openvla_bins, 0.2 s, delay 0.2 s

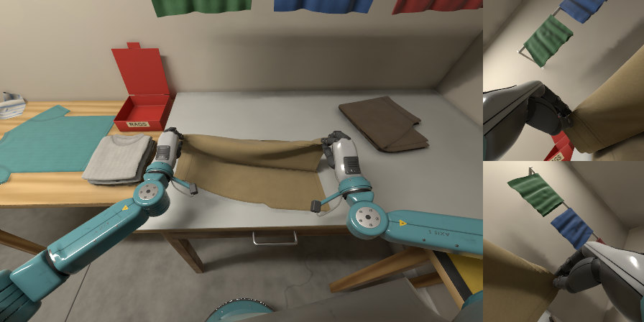R 235 -49 536, -2 -40 92, -1 -92 -40, 0, tips 16 38 125, 22 52 126, 5 51 126. L -196 -65 611, -2 -26 96, 1 96 26, 2, tips 15 -37 124, 22 -53 126, 6 -54 126. Base. Head -12 50. Camera 1369, 0 -64 -77

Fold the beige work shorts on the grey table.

127 101 131 128 128 128 0 128 128 128 128 128 128 128 128 128 127 113 131 128 128 128 0 128 128 128 128 128 128 128 128 128 128 128 128 128 128
